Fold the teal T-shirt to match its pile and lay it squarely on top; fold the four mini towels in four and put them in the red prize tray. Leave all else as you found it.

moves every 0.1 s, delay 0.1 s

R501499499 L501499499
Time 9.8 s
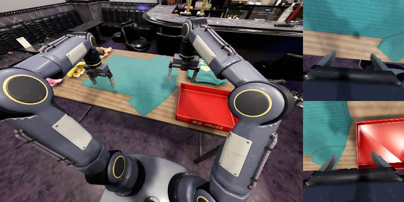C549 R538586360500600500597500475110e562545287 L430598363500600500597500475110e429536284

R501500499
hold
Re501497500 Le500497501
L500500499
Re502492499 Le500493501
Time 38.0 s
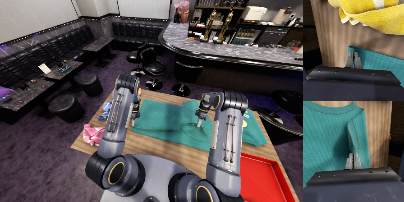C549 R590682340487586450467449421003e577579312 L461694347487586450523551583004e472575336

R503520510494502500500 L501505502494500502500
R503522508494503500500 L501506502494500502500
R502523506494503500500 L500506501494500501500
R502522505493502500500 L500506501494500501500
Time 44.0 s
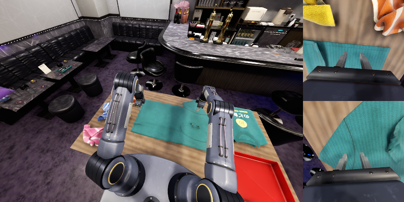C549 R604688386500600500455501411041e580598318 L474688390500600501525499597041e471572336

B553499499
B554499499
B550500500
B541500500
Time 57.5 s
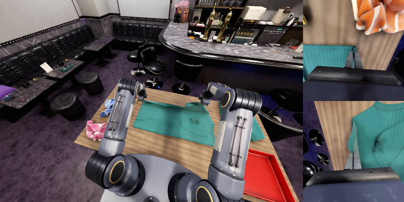C549 R602667383506597522476522406002e577569306 L479692413506597522524478594005e471583340

hold
R498499494501500500500 L499499497501500500500
R497499489502499499500 L499498496502500500500
R495499482504498498500 L499497494504500499500
R494499478505498498500 L498497492505500499500
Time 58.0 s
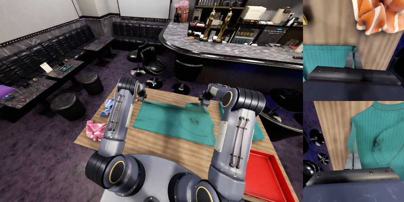C549 R601667381506597524477524406002e577567305 L478691412506597523524476594005e471582340

R493499475505498498500 L497498491505500499500
R493500476504498498500 L498498492505500499500
R493501476504498498500 L498499492505500498500
R494501476505498498500 L498499491505500498500
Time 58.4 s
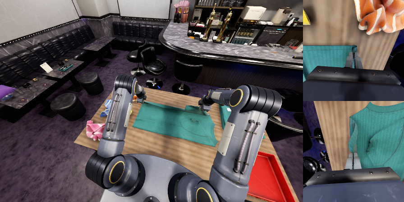C549 R598668370508595531480532407002e576558297 L478691409508595531524468592005e469577338

R494502475505497498500 L497500491505500499500
R494505476505497498500 L498500491505500499500
R494508478504498498500 L498501492505500499500
R494510478504498498500 L498502492505500498500
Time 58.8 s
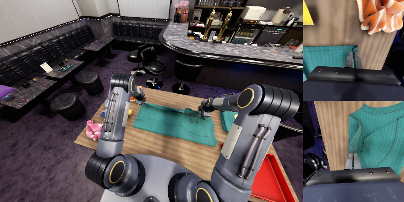C549 R596669362510592537484538409002e577554293 L477691406509592537523462590005e466574337

R494510479505498498500 L498502493505500498500
R495512478505498498500 L498502492505500499500
R495513479505498498500 L498503492505500499500
R495514480505498497500 L498503493506500499500
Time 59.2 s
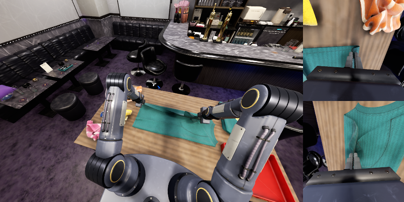C549 R594674353511590543488544411002e578553291 L476692403511589543523455587005e463573337

R495515482505498497500 L497503494506500498500
R495517483505498497500 L499503494505500498500
R496519485506498498500 L498504494505500499500
R496520486506497497500 L499505495506500499500
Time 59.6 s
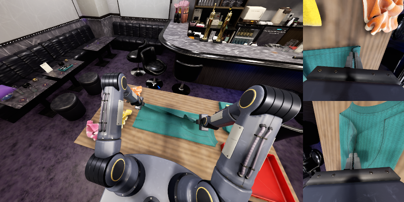C549 R592681347513586550492551414002e579555293 L476694401513586550521448583005e457573338

R497521488506497497500 L499506495506500498500
R497522490506497497500e503524520 L499506496507500498500
R498522492506498497500e503527521 L499506497507500498500
R499522494506498497500e503529520 L499506497506500499500
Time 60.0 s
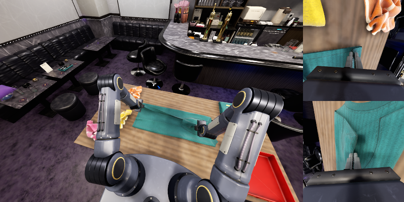C549 R591690342514581557498558419002e582563300 L475696400515580558520441578005e452576339

R499518496504498497500e503525515 L499504498504500499500
R499514497503499498500e502519511 L501503498503500499500
Re501511506 L500501499502500499500
R500502499
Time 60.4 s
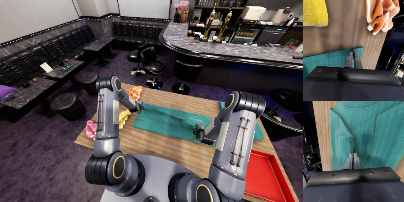C549 R591697341516577562501563422002e583573306 L475698399516577562519436575005e448580340

hold
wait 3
R500499500
R501499500
hold
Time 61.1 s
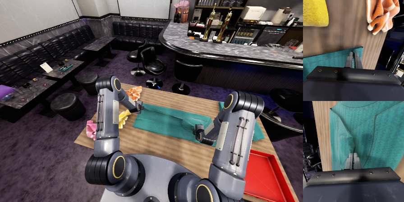C549 R591697341516577562501563422002e583574307 L475699399516577562519436574005e448580341

hold
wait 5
R499499496 L499499496
R498499493 L498499492
R497499491 L498499491
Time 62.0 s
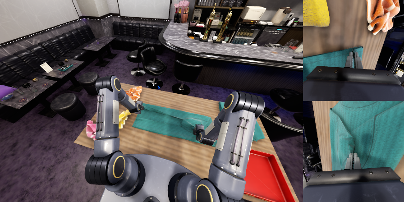C549 R591697340516577562501563422002e583574307 L475699398516577562519436574005e448580341

R498500491 L498500491
R499500494
R500499497500500500518 L499499497500500500515
R500498499 L500497499
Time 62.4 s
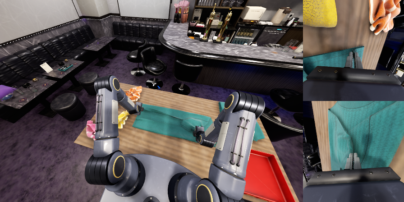C549 R590697338516577562501563422002e584574307 L474699396516577562519436574005e447580340

R500497499501500500533 L500496499500500500530
R500496499 L500496499
R500495499 L500496499
L500496499
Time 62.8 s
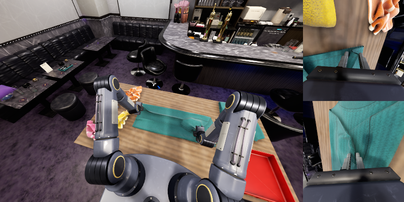C549 R590696338516576562501563422022e584573306 L474698396516577562519436574035e446579340

R499497499 L500496499
R499497497 L499497497
R499496494 L498497494
R498496490 L497497490
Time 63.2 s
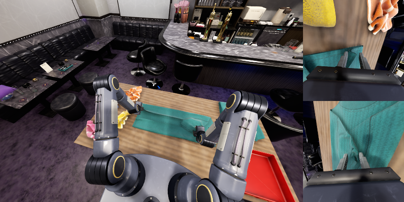C549 R590695337516576562501563422035e584572305 L474697395516577562519436574035e446578339

R497497487 L497496488
R496497485 L497496485
R496495483 L496494483
R495492482e498494497 L495492481
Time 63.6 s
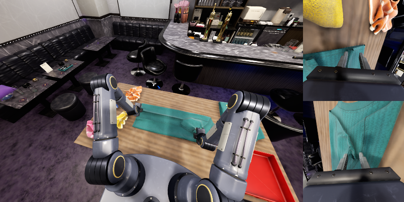C549 R589694332516576562501563422035e585572305 L473695390516577562519436574035e445576338

R495489482e497491496 L495489481
R495483482 L496484482
R496478483 L496478484
R497473486 L497473487
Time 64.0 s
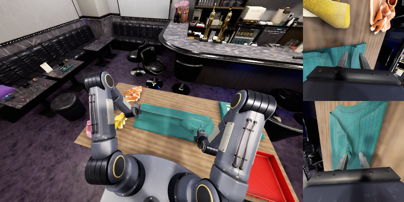C549 R587688325516576562501563422035e584568302 L471690383516577562519436574035e443571335

R498471490 L497471490
R499472494 L499471494
R499476498 L500475497
R500485499 L500485499
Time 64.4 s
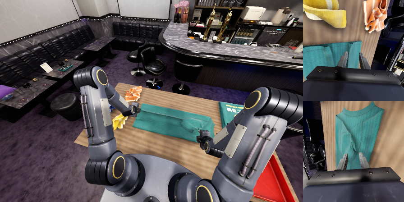C549 R586677322516576563501563423035e584556293 L470679380516577562519436574035e441561328

L499494500
hold
hold
B501500500
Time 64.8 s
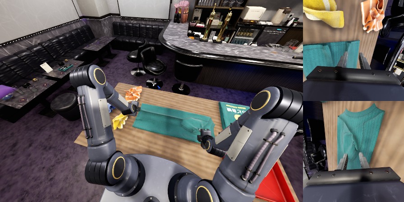C549 R586675322516576562501563422035e583552288 L470676380516577562519436574035e441557325

B510501500
B525502500
R500500502 B540503500
L501502503 B547503500
